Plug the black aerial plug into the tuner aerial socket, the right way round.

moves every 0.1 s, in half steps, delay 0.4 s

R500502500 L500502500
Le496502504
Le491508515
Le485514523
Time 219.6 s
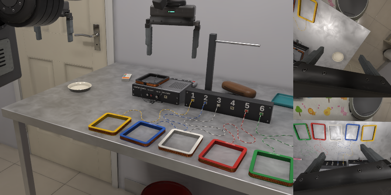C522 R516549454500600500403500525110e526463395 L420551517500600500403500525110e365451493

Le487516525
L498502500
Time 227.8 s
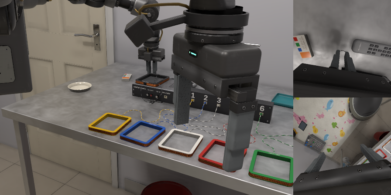C522 R517549339500600500463500593110e472467292 L507605582504600506589499455016e447511562

L490512493
L490512493500502500500
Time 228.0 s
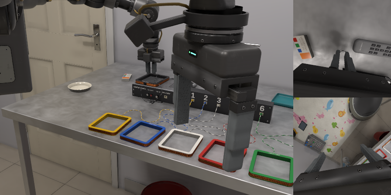C522 R517549339500600500463500593110e472467292 L506606582503600506588500453016e447511562

L491512491500502500500
L490512493
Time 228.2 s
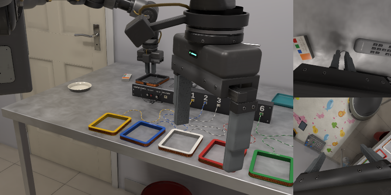C522 R517549339500600500463500593110e472467292 L505607582503600506588500452016e446512563

L492510492500502500500
L492508492
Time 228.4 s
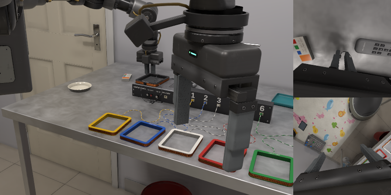C522 R517549339500600500463500593110e472467292 L505608582504600506587500451016e446512563

L494506492
hold
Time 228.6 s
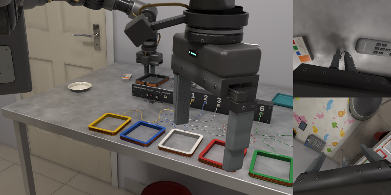C522 R517549339500600500463500593110e472467292 L504609582504600506587500451016e446513563

L494504492
hold
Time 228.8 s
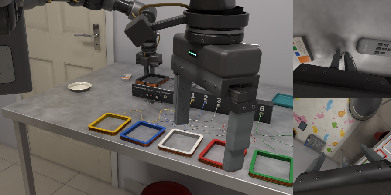C522 R517549339500600500463500593110e472467292 L504610582504600506587500450016e445513563

L494504492
R496504496500498500500 L496496492
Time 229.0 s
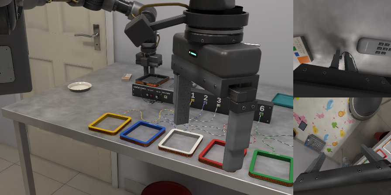C522 R517549339500600500463500593110e472467292 L504611582504600506587500450016e445513564

hold
R498502494500500500500
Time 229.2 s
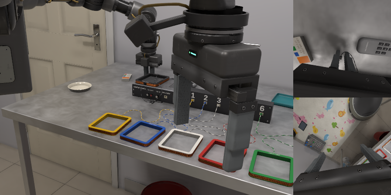C522 R517549339500600500463500593110e472467292 L504611582504600506587499450016e445514564

R499500490
hold
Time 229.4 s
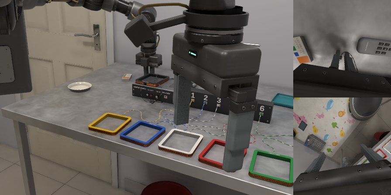C522 R517549340499600500463500593110e473467292 L504610582504600506587499450016e445513564

hold
L492500492
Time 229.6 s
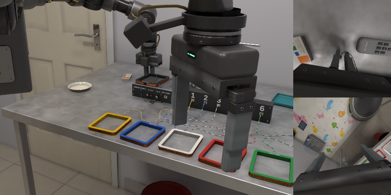C522 R517549340499600500462500593110e473467293 L504610582504600506587499450016e445513564

L490502493
L490502493500498502500
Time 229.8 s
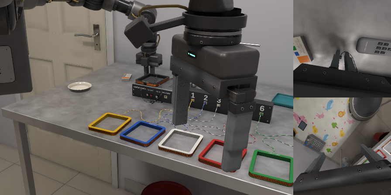C522 R517549340499600500463500593110e473467293 L504610582504600506587500450016e445513564

hold
hold
hold
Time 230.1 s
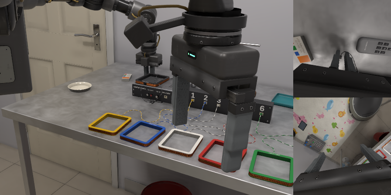C522 R517549340499600500463500593110e473467293 L504610582504600506587500450016e445513564

L494500492
L494500492500500500484
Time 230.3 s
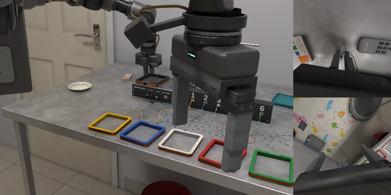C522 R517549340499600500463500593110e473467293 L504610582504600506587500450016e445513564

hold
hold
